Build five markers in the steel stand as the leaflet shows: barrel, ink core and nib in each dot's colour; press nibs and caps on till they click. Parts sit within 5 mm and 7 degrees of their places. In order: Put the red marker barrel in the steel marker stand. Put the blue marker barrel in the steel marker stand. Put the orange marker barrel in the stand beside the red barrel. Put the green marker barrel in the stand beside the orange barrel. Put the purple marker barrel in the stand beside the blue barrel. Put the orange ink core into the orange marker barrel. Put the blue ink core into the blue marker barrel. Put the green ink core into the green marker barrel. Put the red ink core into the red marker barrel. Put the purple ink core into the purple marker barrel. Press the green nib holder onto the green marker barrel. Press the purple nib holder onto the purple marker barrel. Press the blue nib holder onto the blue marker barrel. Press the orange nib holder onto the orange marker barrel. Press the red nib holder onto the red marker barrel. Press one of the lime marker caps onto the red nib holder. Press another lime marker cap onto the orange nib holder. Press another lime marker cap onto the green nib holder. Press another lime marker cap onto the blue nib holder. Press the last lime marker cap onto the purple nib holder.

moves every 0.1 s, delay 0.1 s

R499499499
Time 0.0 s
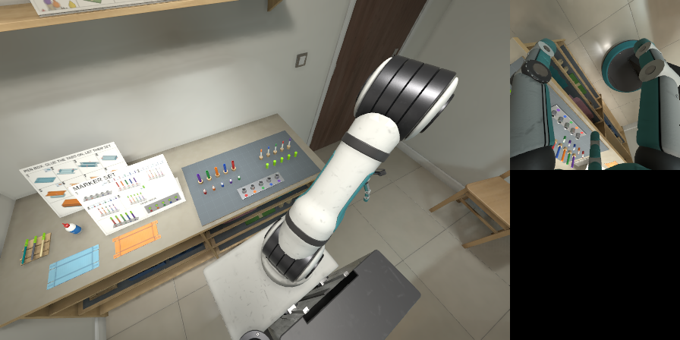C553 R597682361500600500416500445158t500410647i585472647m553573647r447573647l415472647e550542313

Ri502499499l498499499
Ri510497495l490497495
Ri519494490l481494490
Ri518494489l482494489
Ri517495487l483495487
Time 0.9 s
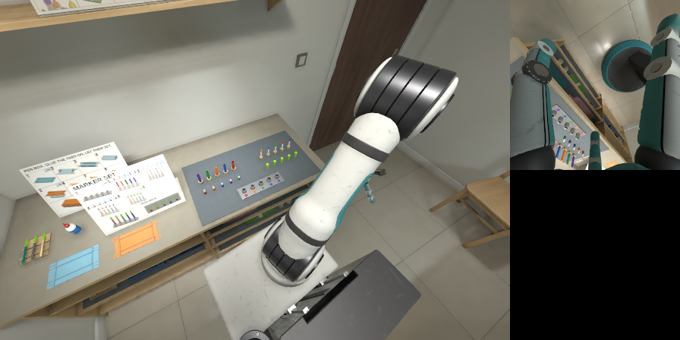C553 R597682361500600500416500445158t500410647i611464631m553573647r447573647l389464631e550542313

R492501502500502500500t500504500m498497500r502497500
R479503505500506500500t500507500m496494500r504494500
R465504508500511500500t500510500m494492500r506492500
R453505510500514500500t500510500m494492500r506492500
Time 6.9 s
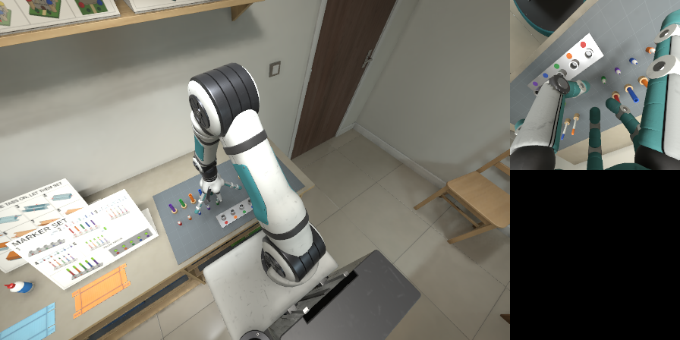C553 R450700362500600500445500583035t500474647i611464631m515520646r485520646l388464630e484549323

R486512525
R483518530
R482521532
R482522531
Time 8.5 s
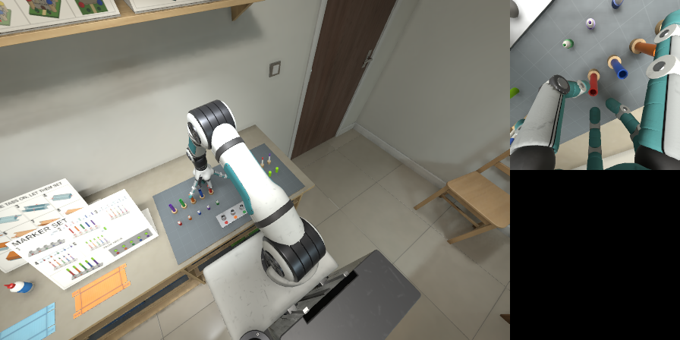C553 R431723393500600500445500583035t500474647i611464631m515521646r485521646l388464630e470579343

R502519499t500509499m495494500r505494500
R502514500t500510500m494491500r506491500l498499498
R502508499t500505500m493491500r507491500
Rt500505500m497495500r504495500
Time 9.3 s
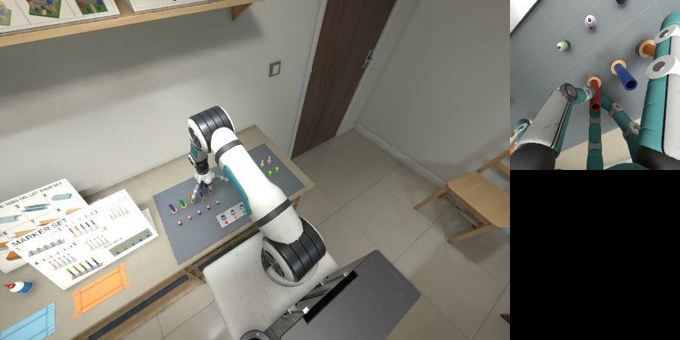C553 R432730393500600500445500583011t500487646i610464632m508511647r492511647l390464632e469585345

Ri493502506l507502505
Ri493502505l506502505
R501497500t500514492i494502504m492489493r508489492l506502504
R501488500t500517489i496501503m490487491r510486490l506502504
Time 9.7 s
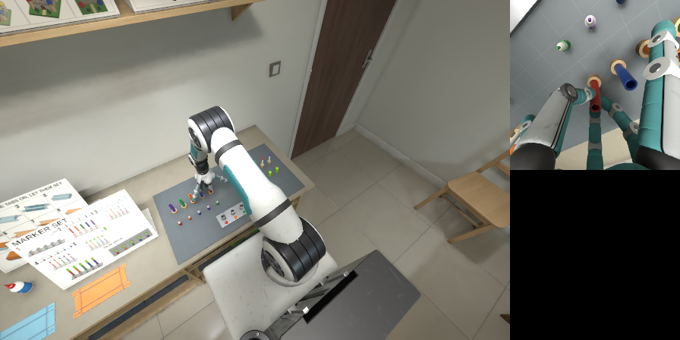C553 R432730393500600500445500583010t500488646i601467639m508511646r492511646l398467638e469585345

R502477498i494502504m490486490
R507470490l505502503
R513470479i498501501m490487490l505502503
R519477469i499501501l505502503
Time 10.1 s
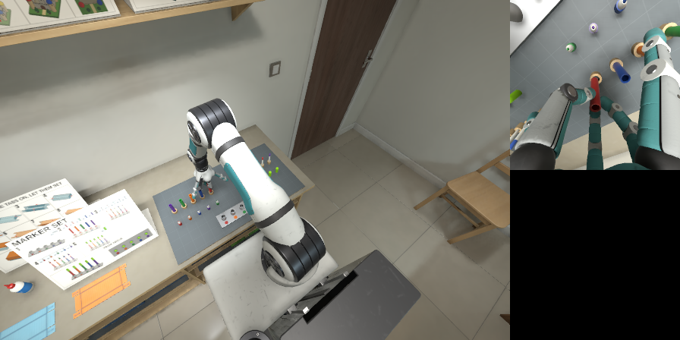C553 R434719388500600500445500583010t500488646i596469642m508511646r492511646l404469642e472574341

R523486462i498501501l504501502
R524493460
R524496459i499500500l502501501
R524499459i499500500l502501501
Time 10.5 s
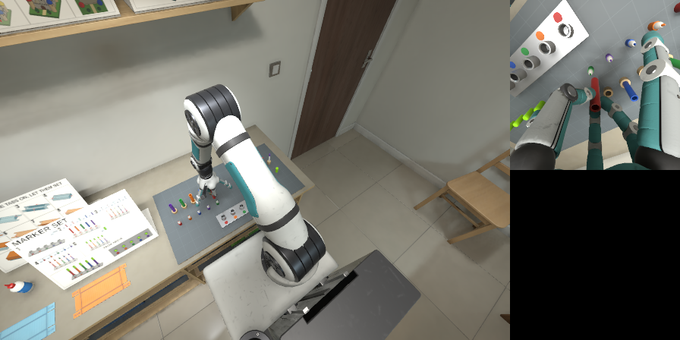C553 R442716374500600500445500583010t500488646i594470643m508511646r492511646l408470644e474565336

R524501460i498500501m491487491l502501501
R522503464i497501501
R518503470
R514504478i497501501l501500500
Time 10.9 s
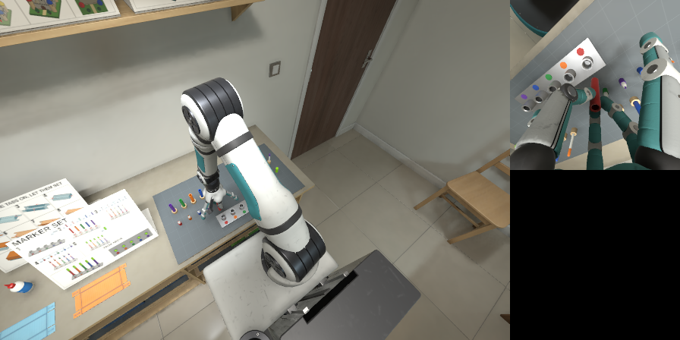C553 R452717356500600500445500583010t500488646i591470644m508511646r492511646l410471645e476558330

R509504486
R505503493
hold
hold
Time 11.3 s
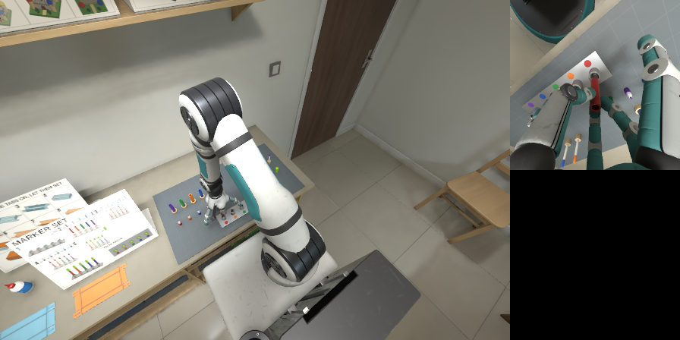C553 R454718353500600500445500583010t500488646i590471645m508511646r492511646l411471645e476558329

hold
R502503499
R502508498
R502510499
R501510500
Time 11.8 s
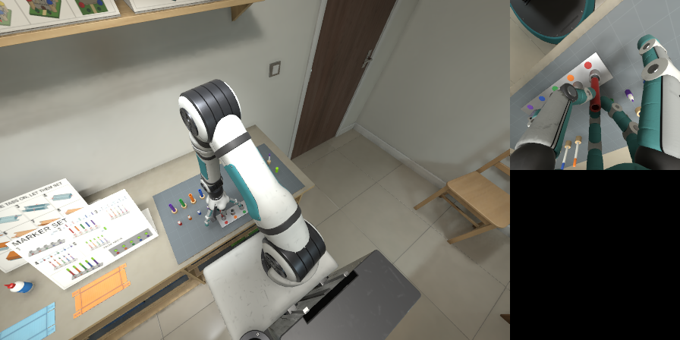C553 R455721352500600500445500583010t500488646i590471645m508511646r492511646l411471645e474561331

R501511500
R502513499
R502513498
R502511498
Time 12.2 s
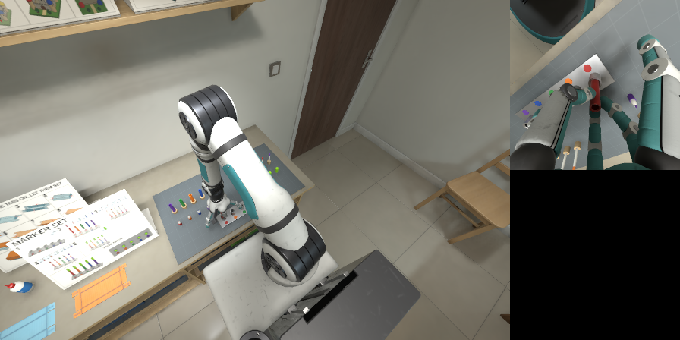C553 R455727352500600500445500583010t500488646i590471645m508511646r492511646l411471645e472565334

R502506499
hold
hold
hold
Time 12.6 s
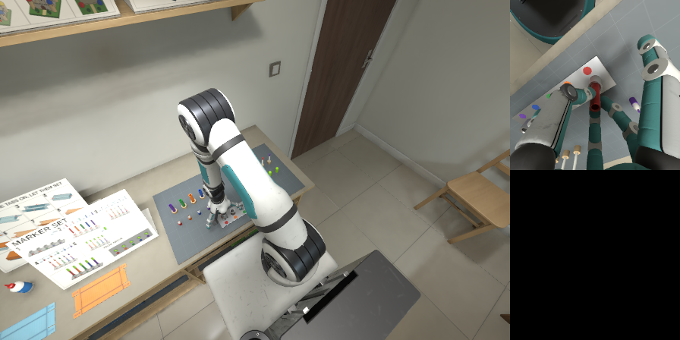C553 R455728352500600500445500583010t500488646i590471645m508511646r492511646l411471645e471567334

R501500500t500509495m495494496r506493495
Rt500501500m500499500r500499500
Rt500499500m500501500r499500500
Rm500501500r499501500
R501500499t500500499m500501499
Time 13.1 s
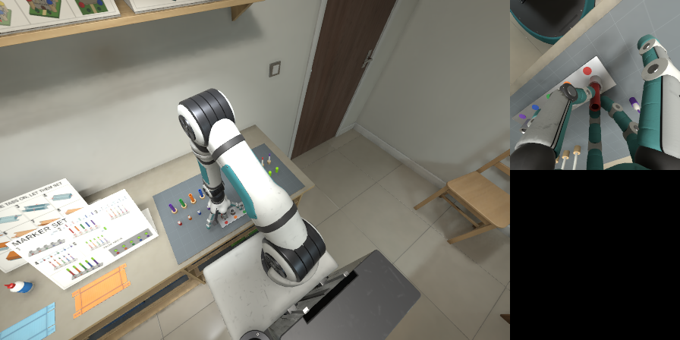C553 R455729352500600500445500583013t500486647i590471645m509512647r491512647l411471645e471567334

R501498499t500499499m501501499r500501499
R501488500t500495499i501500499m503504499r497504499l498500499
R499478502t500490500i511496494m505507500r495507500l488496494
R491474510t500490501i513496492m506508501r494508501l487496492
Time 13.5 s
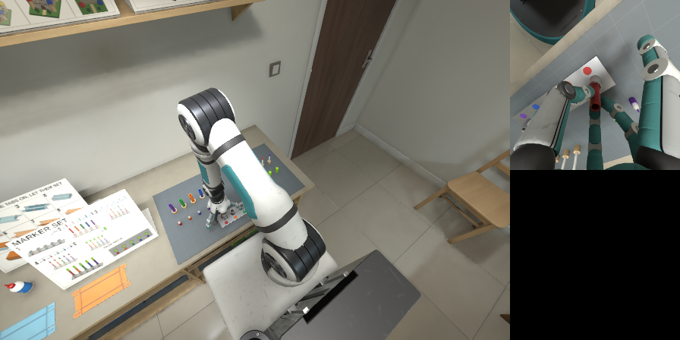C553 R455726352500600500445500583019t500483646i590471644m510514645r489514646l409471644e473563332

R480476520i516495489l487496492
R472484528i513496490r498503500l489496491
R468492532i510497493m501501500l490497492
R467498533i506498496l493498494
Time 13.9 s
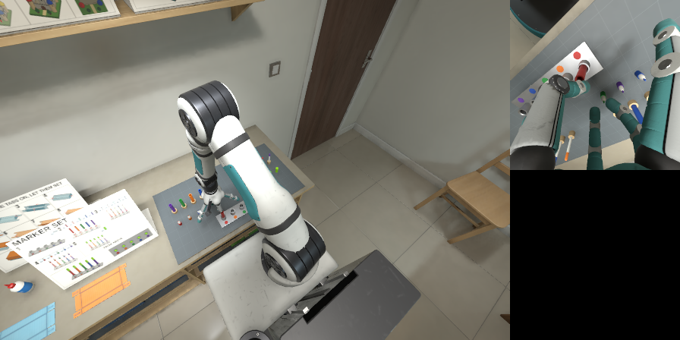C553 R445717362500600500445500583036t500474647i609465632m515521647r485521647l393465634e473562332

R468502533
R468504532l498499498
R468505531i501500499
R472506528
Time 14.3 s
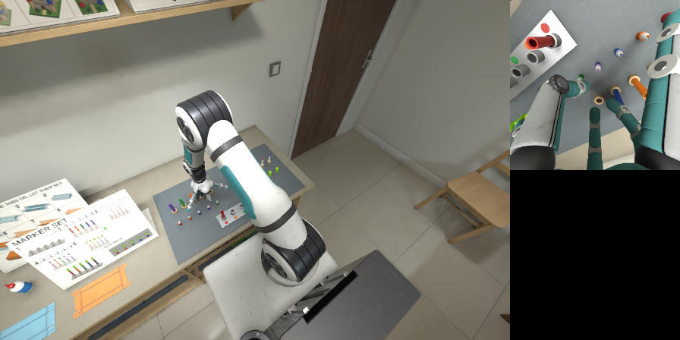C553 R430719376501600499445501583036t500474647i611464631m515521646r485521646l388464630e468572336

R477507523i502499498
R484506516
R490505510
R496502505
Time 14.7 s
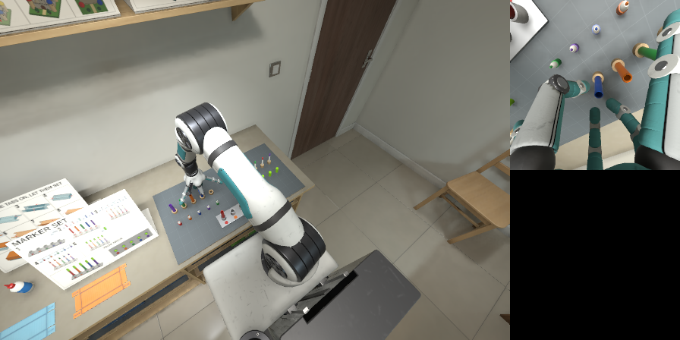C553 R421722384501600499445501583036t500474647i613463629m515521646r485521646l387463629e465580339

hold
hold
R502509499t500502500m499499500r501499500
R502518500t500505500m497496500r503496500
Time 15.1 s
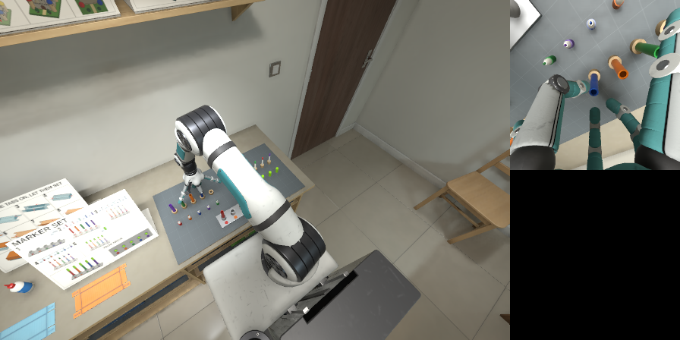C553 R420722385500600500445500583036t500474647i613463629m515521646r485521646l387463629e464581339

R502520500t500508500m495493500r505494500
R501514500t500510500m494492500r506492500
R502507499t500506500m494491500r507491500
Rt500505500m497496500r503496500
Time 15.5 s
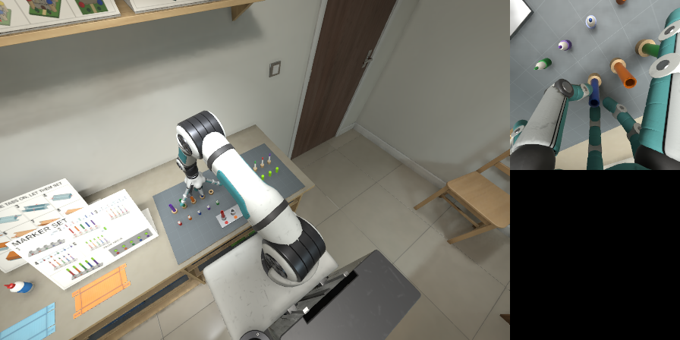C553 R421730385500600500445501583019t500484647i613463629m510514647r490514647l387463629e463586341

Rm498497500r502497500
R501499500t500506497i499501501m498497497r502497497l502500501
Rt500510494i496502504m495493495r505493495l506502505
Rt500513492i493502506m493491493r507491493l506502505
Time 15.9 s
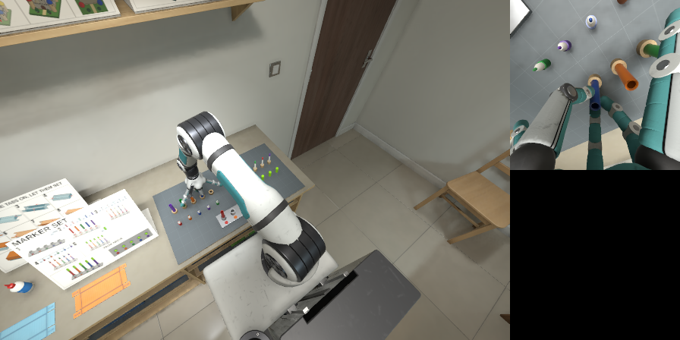C553 R421730385500600500445500583012t500487647i612464630m508511647r492511647l389464630e463586341

Rl506502505
Ri494502505m493490494r507490494l506502505
R501497499t500514492i494502505m492489493r508489493l506502504
R501487499t500518489i494502505m490486490r510486490l506502504
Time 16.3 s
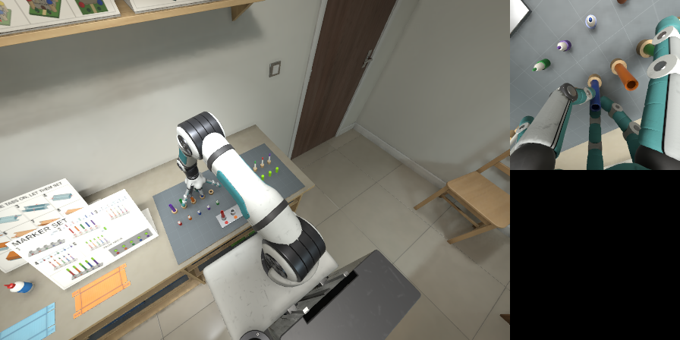C553 R421730385500600500445500583010t500487646i605466636m508511646r492511646l396466636e463586341

R503476499t500518488i494502504l506502504
R513467498i497501502l506502504
R525465497t500517489l506502504
R537473495i497501502l507502504
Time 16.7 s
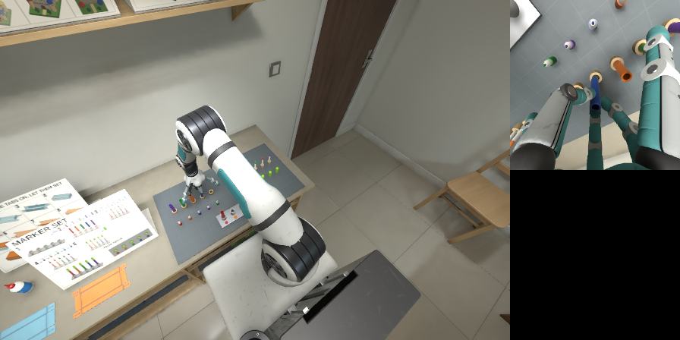C553 R424720385500600500445500583010t500488646i599468640m508511646r492511646l403468641e468575338

R545483494l507502503
R549491493
R550494493
R551497492
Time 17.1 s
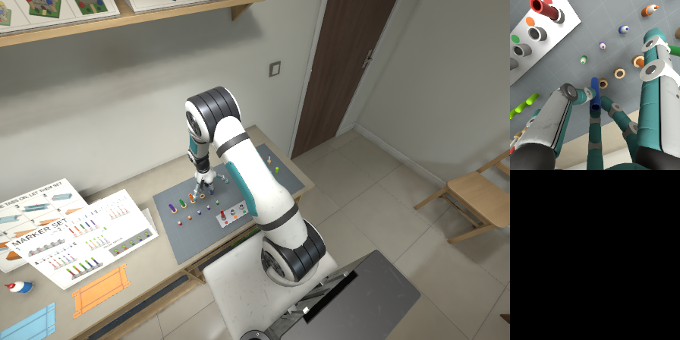C553 R443713382500600500445500583010t500488646i597469642m508511646r492511646l411471645e478564338

R551499493
R550502493
R550503492
R550504492
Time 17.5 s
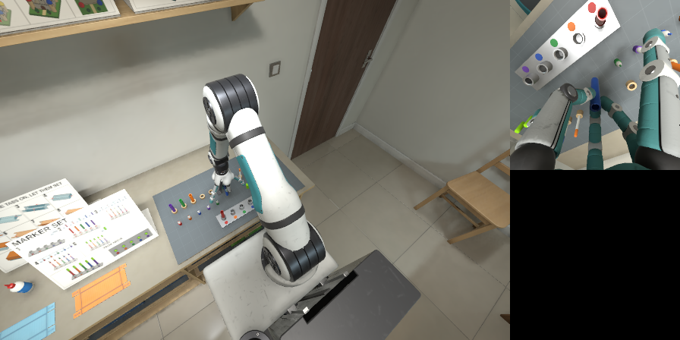C553 R461714380500600500445500583010t500488646i596469642m508511646r492511646l411471645e485560339

R549505493
R544506494
R537506494
R526505495
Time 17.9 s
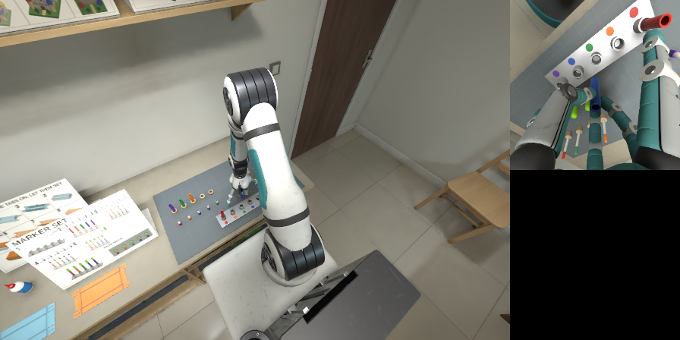C553 R483716376500600500445500583010t500488646i596469642m508511646r492511646l411471645e497559342

R517504497
R509503498
hold
Rm489487490r510487490
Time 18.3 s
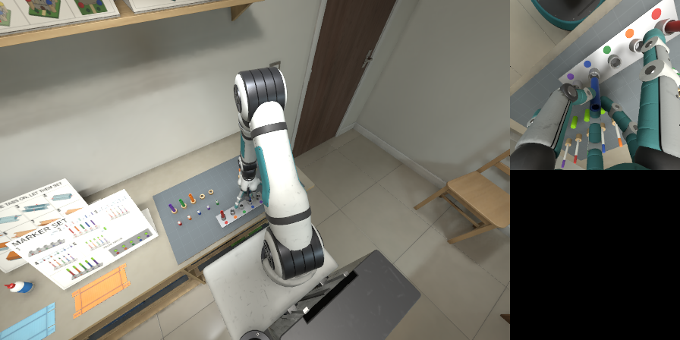C553 R489718375500600500445500583010t500488646i596469642m508511646r492511646l411471645e499559344

hold
hold
hold
R501504500
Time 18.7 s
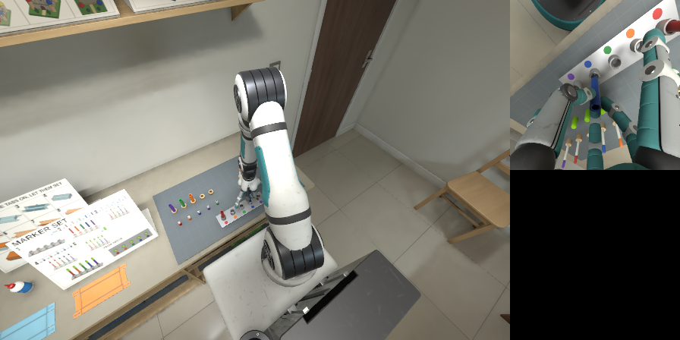C553 R489718375500600500445500583010t500488646i596469642m507511646r492511646l411471645e499559344

R501509499
R501511499
R501510500
R501511499
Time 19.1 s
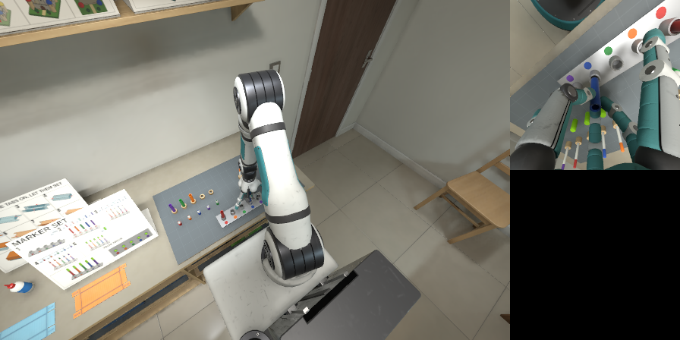C553 R489722375500600500445500583010t500488646i596469642m507511646r492511646l411471645e499563347

R501513499
R501513499
R502512499
hold
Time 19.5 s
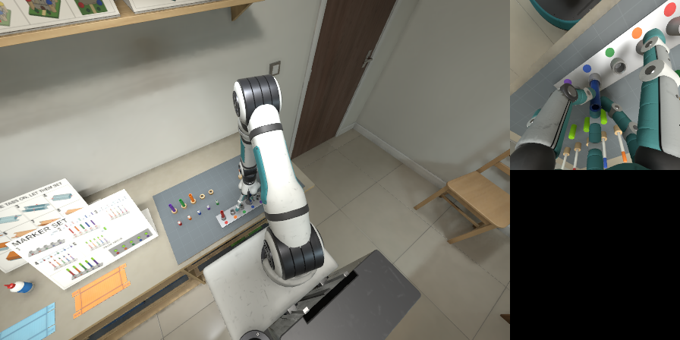C553 R490728375500600500445500583010t500488646i596469642m507511646r492511646l411471645e498567350

R501501499
hold
hold
R500500500t500513493m492490493r508490493
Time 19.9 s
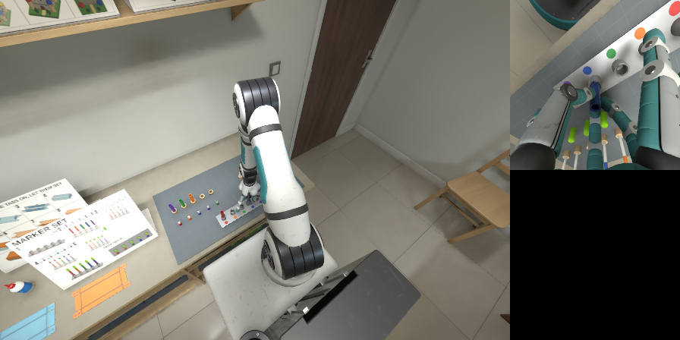C553 R490729375500600500445500583010t500488646i596469642m507511646r492511646l411471645e498568350

Rt500504498m497496498r503497498
Rt500500499m500501500r500501500
R501501499t500500499m500501500
Rt500500499m500501500r500501500
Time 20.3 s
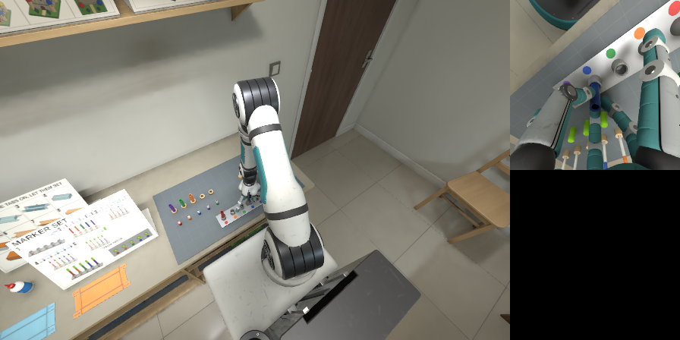C553 R490729375500600500445500583013t500486646i596469642m508512647r492512647l411471645e497568350

R501498500t500499500m501501500r499501500
R499487500t500497500i502499499m502502499r498502499l497499499
R494478499t500492500i507498495m504505499r496505499l490497495
R477480500t500490500i508497494m506507500r494507500l487496493
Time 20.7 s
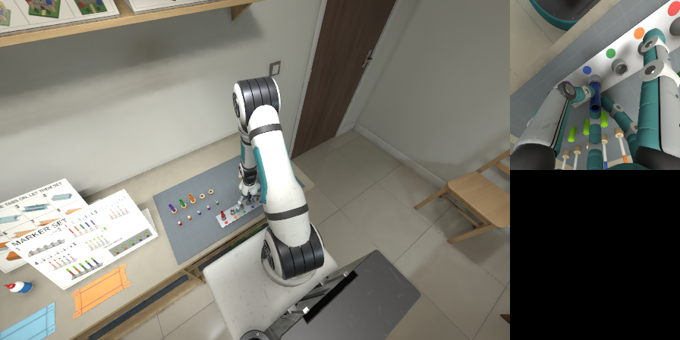C553 R489726375500600500445500583017t500484646i598468641m509514646r491514646l409470644e498564347

R459488501t500492501m505507501r495507501l487496492
R448494502i512496490l488496492
R447497501m502502500l490497492
R448497500t500499500l493498494
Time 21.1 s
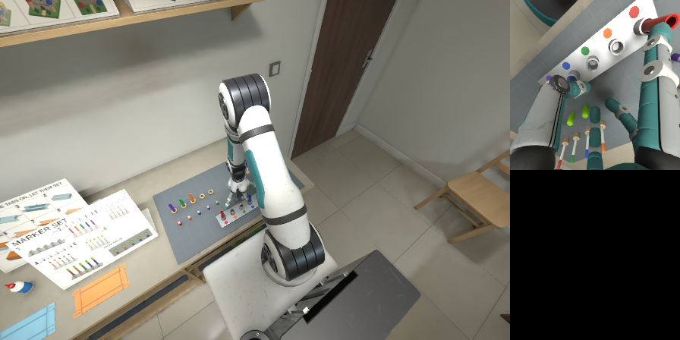C553 R471721376501600500445500584035t500475647i606465636m515521647r485521647l393465634e486564342

R448498501
R448498501i503499497l498499498
R448498501
R448499501
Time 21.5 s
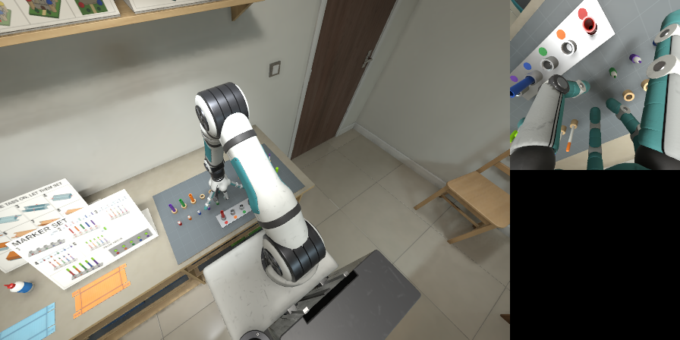C553 R448721376501600500445501584036t500474647i611464631m515521646r485521647l391464633e475568338

R448500502l496499496
R448500502
R449500502
R455501501l498499498
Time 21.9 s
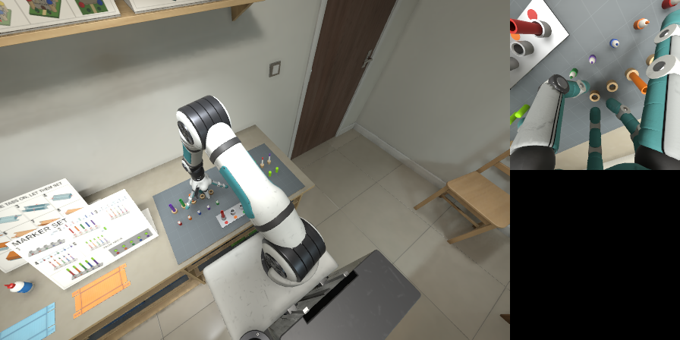C553 R425721377501600500445501584036t500474647i611464631m515521646r485521647l391464633e465575336

R462501501
R473501501
R483502500l496499496
R492501500
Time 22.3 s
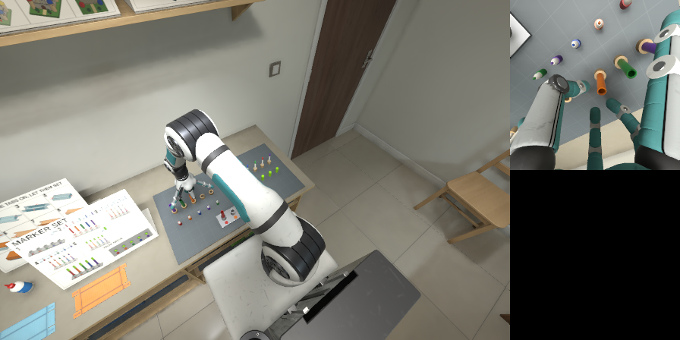C553 R410722378501600500445501583036t500474647i611464631m515521646r485521647l391464633e459582334

hold
hold
hold
R502509500t500504500m498498500r502497500
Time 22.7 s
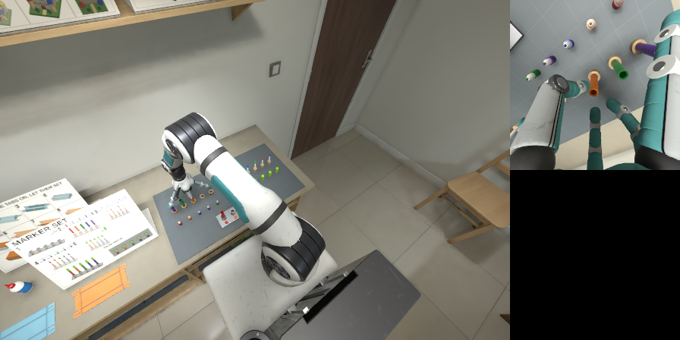C553 R409722378500600500445500583036t500474647i611464631m515521646r485521647l391464633e459582334

R502517500t500507500m496495500r504494500
R502519500t500510500m494492500r506491500
R502514500t500510500m494491500r507490500
R502508499t500505500r503495500
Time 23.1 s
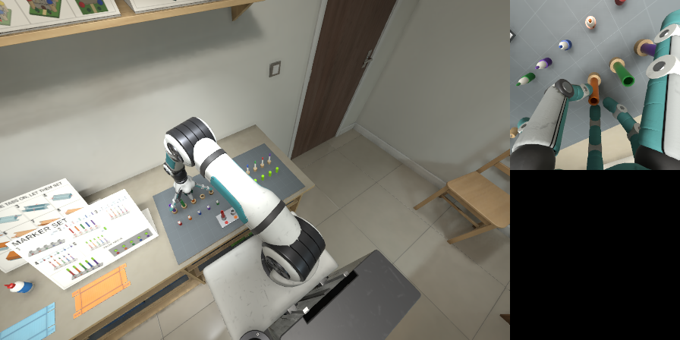C553 R409729378500600500445501583021t500483647i611464631m511516647r489515647l391464633e458586335

Rt500505500m497496500r503495499
Rt500503498m499498499r502497498
Rt500508495i499500500m496495496r505494496l498500498
Rt500512492i496501503m494492493r507491493l502501501
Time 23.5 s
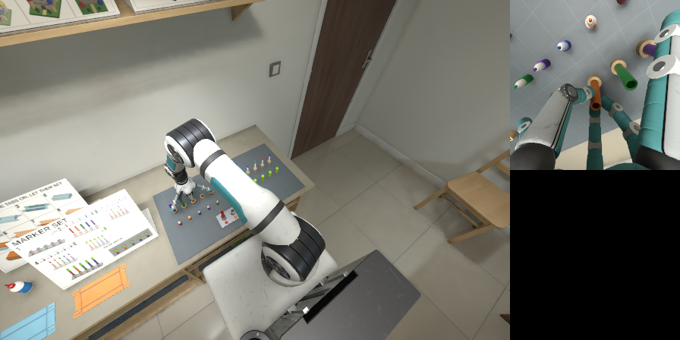C553 R409730378500600500445500583012t500487646i610464632m509512647r492511647l391465633e457588336

Rt500512493i494502505m494491494l504501504
Ri495502504r507490493l504501503
Ri497501502l503501502
R501497500t500514492i499501501m492490493r508489493l504501503
